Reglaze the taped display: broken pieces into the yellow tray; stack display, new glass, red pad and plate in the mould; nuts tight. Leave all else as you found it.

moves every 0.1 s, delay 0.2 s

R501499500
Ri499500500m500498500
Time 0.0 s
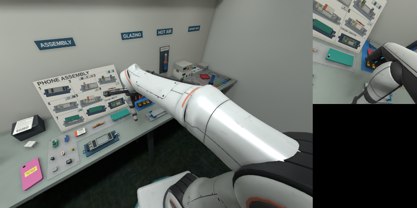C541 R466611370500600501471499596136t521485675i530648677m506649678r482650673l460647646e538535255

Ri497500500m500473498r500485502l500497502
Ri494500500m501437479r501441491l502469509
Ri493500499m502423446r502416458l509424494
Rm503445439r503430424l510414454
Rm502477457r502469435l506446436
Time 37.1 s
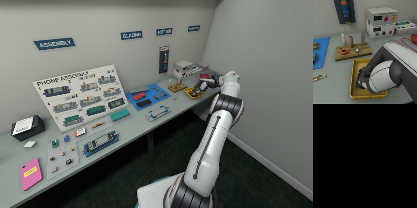C541 R579638449442582495492500600000t522556676i523575678m509564589r485561579l469560572e569576333

Rt500499500i500501500
Rt500499500i500501500
Rt500498500i500502500
Rt500498500i500502500
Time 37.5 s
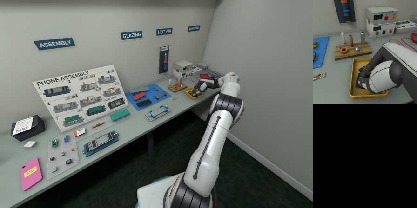C541 R579639449443582495492500600000t521555677i523576678m509564589r485561579l469560572e569576333

Rt500494500i499507500m500499502r500499502l500499502
Rt500494500i499508500m500500503l500500504
Rt500496500m500499507r500497508l500498505
Rm500498511r500498506l502497508
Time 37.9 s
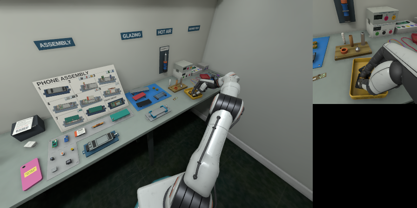C541 R579639449443582495492500600000t521551677i523580678m509564590r485560581l468559573e569576333

Rl501498505
Rm499502505r500500503l500500504
Rm500500503r500500503l500500502
Rm500500503r500500503l501500502
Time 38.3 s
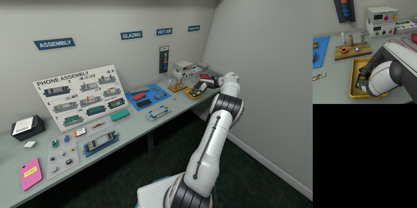C541 R579639449443582495492500600004t521548677i522585678m509562601r486558587l469557581e569576333

Rm500499504r500500503
Rr500500503l501499501
Rr500500503l501499501
hold
R499499499r500500501l500499501
hold
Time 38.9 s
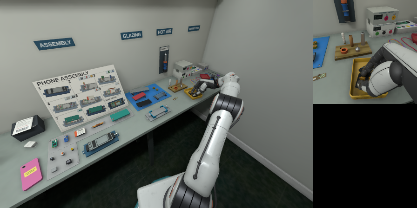C541 R579639449443582495492500600004t521548677i522585678m509562606r486557593l470556584e569576333

hold
R499493498
R499487498
R498478499
R496473499500499499500t500497500i499503500
R487475496t500492500i499508500
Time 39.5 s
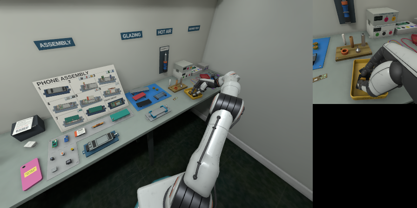C541 R579636449443582496492500600004t521548677i522585678m509562606r486557594l469555585e568575332

R477482493501497498500t500487500i499513500
R465490490501496497500t500488500i499512500
R456495488501495496500
R450498486501494495500
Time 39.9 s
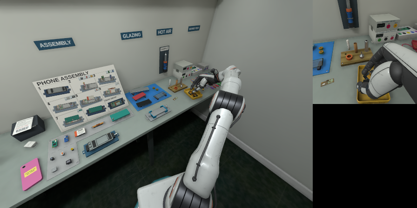C541 R574627447444583495490499599015t521541677i522592678m509562606r486557594l469555585e565569330

R449498485501494495500
R448498485501494496500
R448497485501493496500
R447498485501493496500
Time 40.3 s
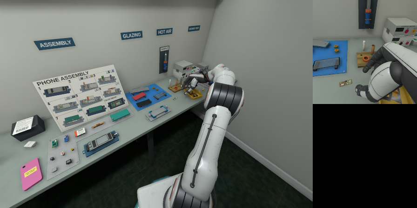C541 R553627442450586492482498598026t521533676i521599678m509562606r486557594l469555585e553557323

R448498485501494495500
R449498486501494495500
R447497485501493496500
R448498485501493496500
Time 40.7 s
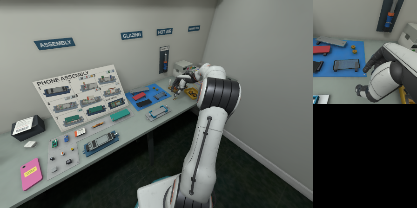C541 R532627435457590490473498596026t521533677i521599678m509562606r486557594l469555585e543549316

R449498485502494496500
R448498485502494496500
R447498485501494496500
R449499485501494496500
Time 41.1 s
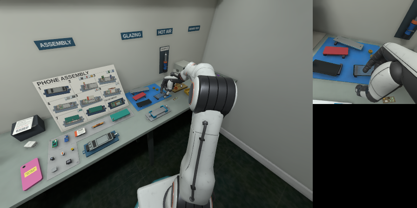C541 R509626429464593488463498593026t521533677i521599678m509562606r486557594l469555585e534544309

R450500485501494496500
R455505487501495497500
R462510489501496498500
R474510492501497498500
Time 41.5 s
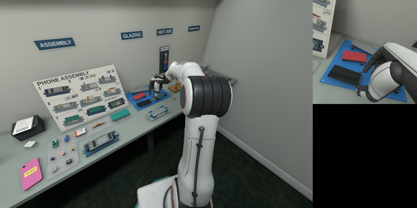C541 R488626422472595486455500589026t521533677i521599678m509562606r486557594l469555585e528541304

R484505494501498499500
hold
R499499499
hold
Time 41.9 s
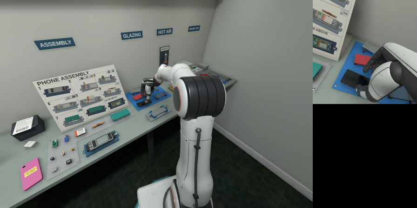C541 R476630418477596486451500587026t521533677i521599678m509562606r486557594l469555585e525541303

hold
R501499499
hold
R502499499
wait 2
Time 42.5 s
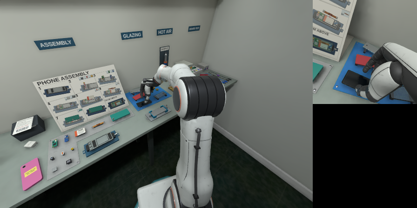C541 R475630418476596487451500587026t521533677i521599678m509562606r486557594l469555585e524541303

R501500499
hold
hold
R500502500
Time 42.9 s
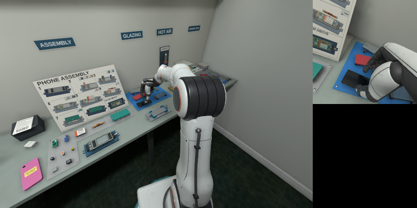C541 R476631418476596487451500587026t521533677i521599678m509562606r486557594l469555585e525541303

R500507500
R499511500
R499513500
R499510500
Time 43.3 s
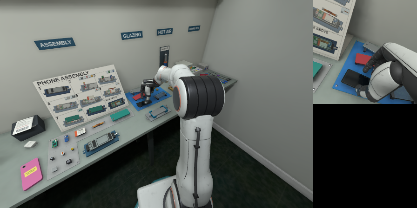C541 R476633418476596486451500587026t521533677i521599678m509562606r486557594l469555585e524541304

R500505500
hold
hold
Rt500503500i500496500
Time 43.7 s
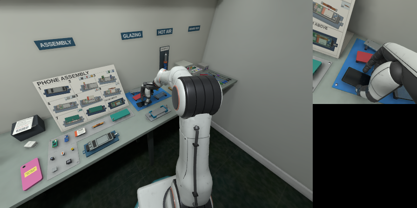C541 R475637419476596486451500587026t521533677i521599678m509562606r486557594l469555585e524542305

Rt500509500i500491500
Rt500512500i501487500
Rt500512500i500493500
Rt500498500i500493500
Rt500502499i500495499m500500499
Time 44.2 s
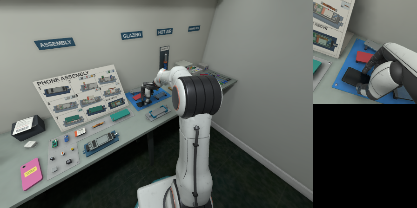C541 R475637419476596487451500587016t521540677i522592679m509562606r486557594l469555585e524542305

Rt501505498i501492497m500499495r500500496l501501497
Rl501501496
Rt501506498i501496498m500500495r500500496
Rt501504499i501497499m500500495r500500496l501501496
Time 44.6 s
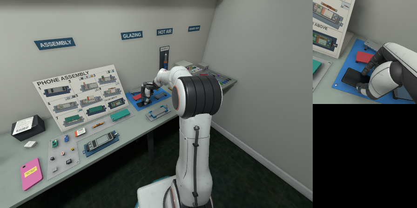C541 R475637419476596487451500587014t521539677i522588679m509562604r486557593l469555584e524542305

Rr500501496
Rm500500497l500501497
Ri500496499l500500499
hold
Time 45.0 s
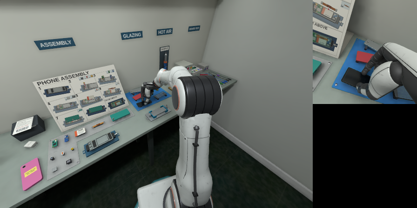C541 R475637419476596487451500587014t521540677i522588678m509562598r486558587l470557578e524542305

R500495499
R501490498
R503481497
R506476496
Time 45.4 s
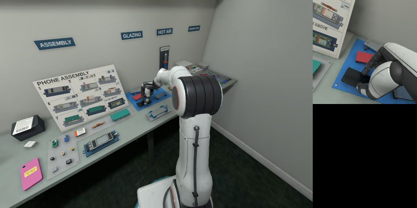C541 R475636419476596487451500587015t521539677i522588678m509562596r486558586l470557578e524542305

R512479491500499500500
R520488484500498500500
R529494477500497500500
R535497473499497500500
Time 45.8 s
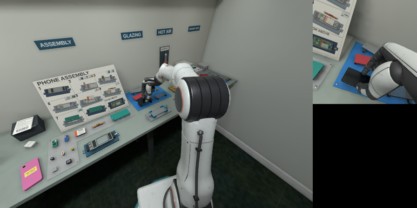C541 R479628416476596487450500587015t521540677i522588678m509562596r486558586l470557578e525540301

R538499471499497500500t500506499r500501499
R539500470499497500500i500495499m500500499l500501499
R534501473499497500500t501507499i501494499m500500498r500501498l500501498
R529501477499497500500m500501497r499501497
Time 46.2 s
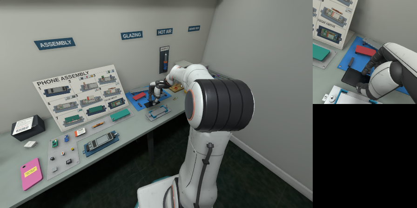C541 R494627405476596487447499585014t521540677i522589678m509562596r486558586l470557577e529537291

R520501484m500501497l501501498
R512500490499498499500r500501498
R505500496m500500498
Rt500506498i500495498
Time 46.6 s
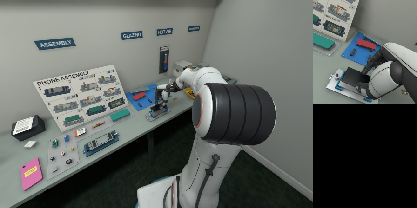C541 R505627396476596486445499583015t521540677i522589678m509563593r485559583l469558575e531535284

Rt500504499i500496499m500499501r500500501l500499501
R500500499499500500500m500499503r500499502l500499502
hold
Rm500500503r500499502l501499502
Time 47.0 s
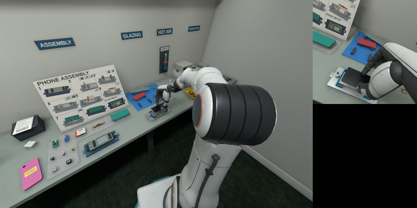C541 R506627396477596485444500583014t521540677i522589678m509563593r486560583l469558575e531535284

R500501499
R499503499
R499504498
R499504498
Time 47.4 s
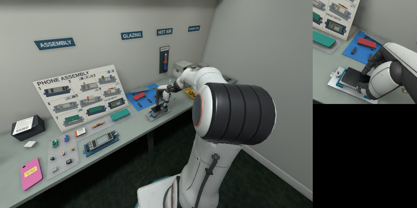C541 R505628395477596484444500583014t521540677i522589678m509562596r486558585l470557577e531535284

R499504498
R499504498500499500500
R499504498
R499504499
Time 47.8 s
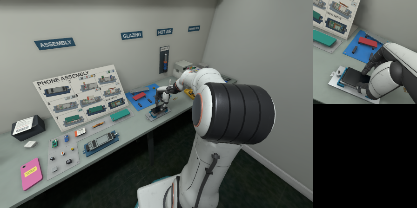C541 R505630395477596484444500583014t521540677i522589678m509562596r486558585l470557577e531535285

R499504499
R499504498
R499504498
R499504499
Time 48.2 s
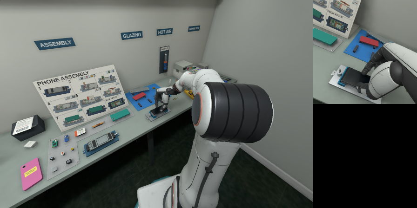C541 R504632395477596484443500582014t521540677i522589678m509562596r486558585l470557577e531535285

R500504499
R501504499
R501503500
R500503500
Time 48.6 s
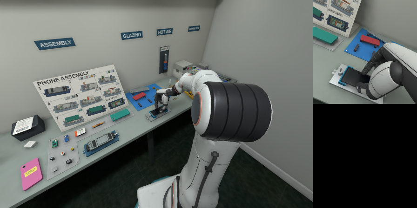C541 R504634394477596484443500582014t521540677i522589678m509562596r486558585l470557577e531535286

R500503499
R500502499
R500499499
hold
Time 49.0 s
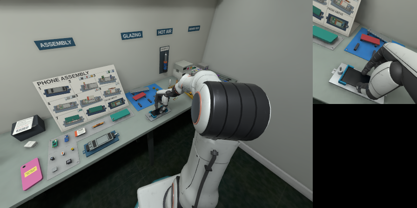C541 R504636394477596484443500582014t521540677i522589679m509562596r486558585l470557577e531536286

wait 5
Rt500502499i500497499m499500502r500500502l500500501
Rt500499499i500502499m499499504r500500503l500499502
Rt500496500i499507500m500498506
Ri499508500m500498506r500500503l500500502
Rt500496501m500500503r500500503l501500502
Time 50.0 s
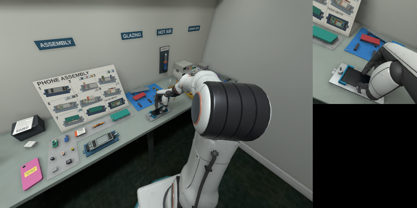C541 R504636394477596484443500582015t521540676i522590678m509561599r486558588l469556579e531536286

Rt500498500m500501503l501500502
Rr499500503l500500502
Rm500501502l500500503
Rr500499502
Ri500499500r500499502
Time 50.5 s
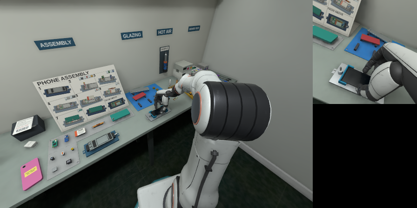C541 R504636394477596484443500582022t521536676i521598678m509561604r486558591l470556582e531536286

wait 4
R500499500
hold
hold
R500495499
R500489500t500498500i500502500
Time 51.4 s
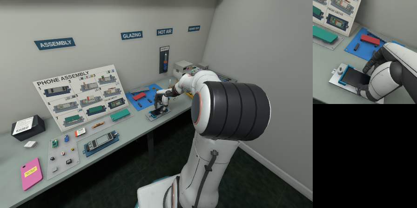C541 R504636394477596484443500582022t521536676i521597678m509561605r486557594l469556584e531536286

R500482503
R501478508
R502483517500498500500
R503490527
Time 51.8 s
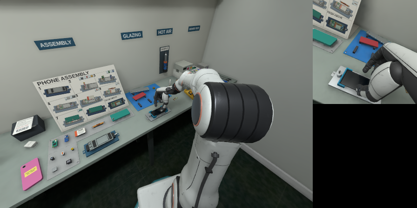C541 R504630396477596484443500582025t521534676i521599678m509562605r486557594l469556584e531535285

R503496539499497500500
R504499546500496500500
R504501549500496501500
R504500550501497501500
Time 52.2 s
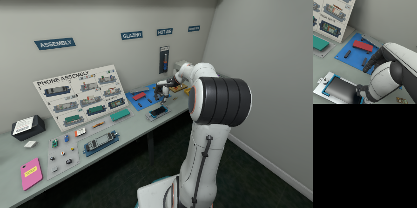C541 R505626409478596482440501580025t521534676i521599678m509562606r486557594l469556584e532538296

R505501551501497500500
R504502548501497500500
R504507543502497500500
R503511535502498501500
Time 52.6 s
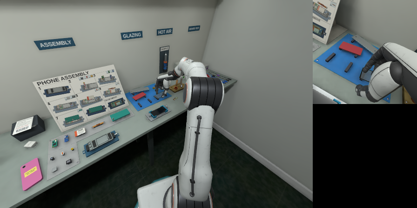C541 R506627432480596480435502576025t521534676i521599678m509562606r486557594l469556584e534549319

R502509525
R502506515
R501501506502500500500
hold
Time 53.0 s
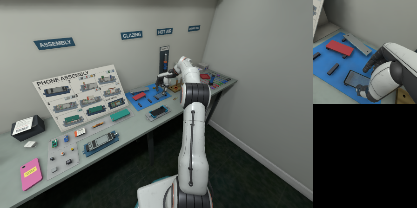C541 R506631446479596480433501574025t521534676i521599678m509562606r486557594l469556584e535563335

hold
hold
R500499499500500500500
hold
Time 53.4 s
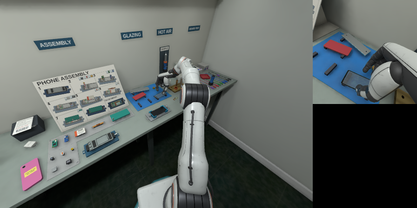C541 R507631447480596481432500574025t521534676i521599678m509562606r486557594l469556584e536565336

R500502499
R500506499
R500511499500501500500
R500513499
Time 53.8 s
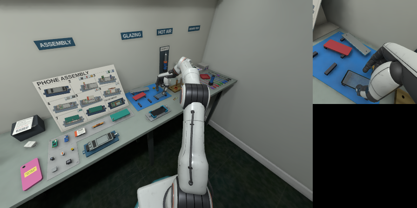C541 R507632447480596481432500574025t521534676i521599678m509562606r486557594l469556584e536565336

R500510499
R500505499
R500501499
hold
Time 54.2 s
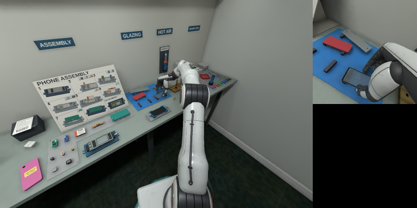C541 R507637447480596481433500574025t521534676i521599678m509562606r486557594l469556584e536565336

hold
Rt501502501i500496500
Rt500508501i500491500
Rt500512500i500487500
Rt500506499i500497499
